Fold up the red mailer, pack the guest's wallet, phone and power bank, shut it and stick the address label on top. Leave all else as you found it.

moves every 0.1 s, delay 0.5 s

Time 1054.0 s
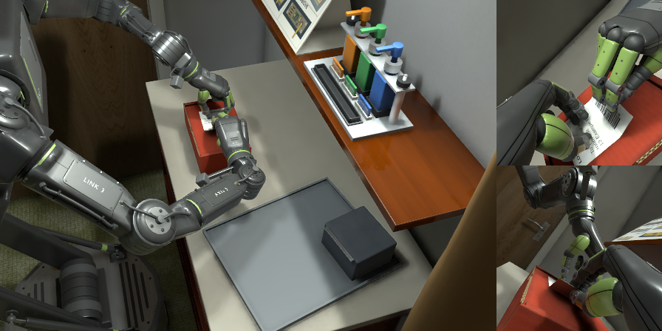C546 R486723493476557579483418555000t515543624i523554624m507554624r490542556l478541551e456694392 L483725510502600497400502491018t515470624i523436626m506437625r490459566l479461560e405677566

R500496500t500492500i501504501m500505501r500497503l500498505 Lt501500501
Rt501493500r500498506l500499504 Lm501498502
Rt501495500m500501501r500499504l500499503 Li501498501
Rr500500503l501499504
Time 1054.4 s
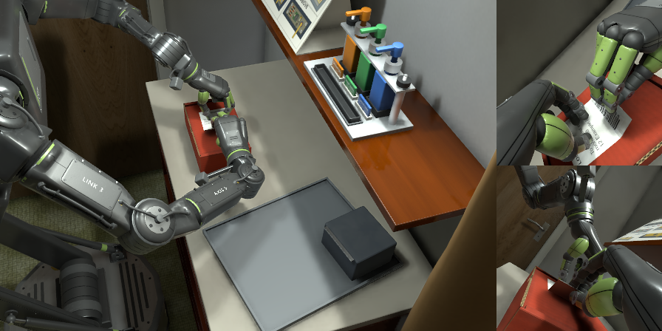C546 R485723493476557579483418555000t514541624i523555624m507554624r490542556l478541551e456693392 L483725510503600497400503492017t515470624i523437625m506437624r490459566l479461560e404677566

Rr500500502l501499504 Lm500498502
Rt500501500i500501500r500500502l501500504
R499498498t500502500r500500502
R500497497t500503500r500500502 Li500498500m500497502
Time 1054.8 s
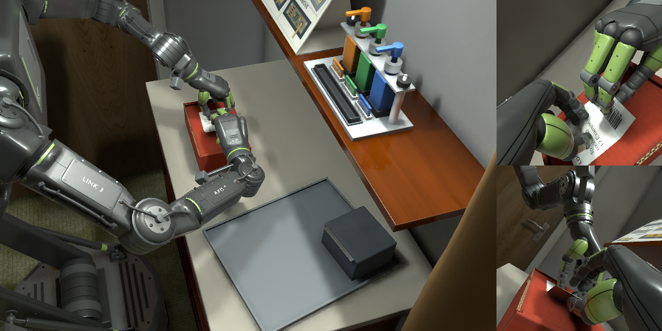C546 R485722493476557579483418555014t515531624i524561625m507561625r490540559l478540554e456693392 L483725510503600497400503492017t515469624i524437625m506437625r490459566l479461560e404677566

R500496497r500500502
R501495496t501504499r500500502 L497507499
R501495495t501504499 Lt500501499
R502495494t501505499 Lm500496502
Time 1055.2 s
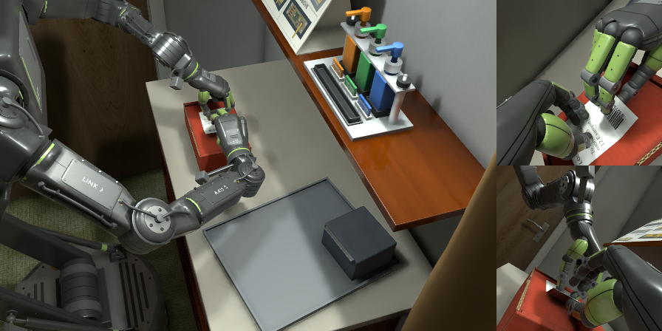C546 R486722493476557579483418555018t515529624i524561625m507561625r490540563l479539558e456693392 L483725510503600497400503492017t515469625i524437625m507438625r490459566l479461560e405677566

R502495494t501505499
Rt501506499 Li499499501m500495503
Li499499500m500497502
Rt501506498 Lt500495499i499502499m500501500r500500499l500500499
